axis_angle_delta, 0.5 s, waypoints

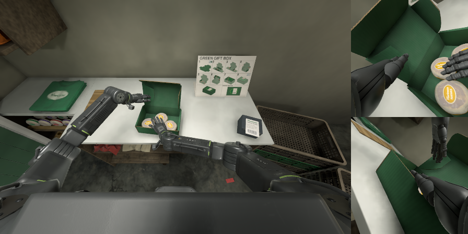R 479 114 854, 30 17 -94, 83 43 35, 25, tips 48 87 62, 22 120 81, 4 129 85, -15 121 82, -34 103 72. L 583 211 970, 1 -1 -100, -84 54 -1, 25, tips 47 -87 63, 22 -120 82, 5 -128 86, -15 -120 84, -34 -103 71. Base. Head 0 55. Camera 122 1 1522, 57 0 -82, 0 -100 0

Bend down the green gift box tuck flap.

right position: 0.0 -0.2 -1.0; rotation: -1.00 -0.06 -0.01 1.3; gripper: 2.8; thumb: -0.1 -0.4 0.4; index: 0.0 0.1 0.0; middle: 0.0 0.0 0.0; ring: 0.0 0.0 0.0; little: 0.1 0.0 0.0
left position: 0.0 0.0 -0.1; rotation: 0.22 0.79 -0.58 0.3; gripper: 2.6; thumb: 0.0 0.0 0.0; index: 0.0 0.0 0.1; middle: -0.1 -0.4 -0.5; ring: 0.0 -0.2 -0.3; little: 0.1 0.0 0.0
base: 0.0 0.0 0.0
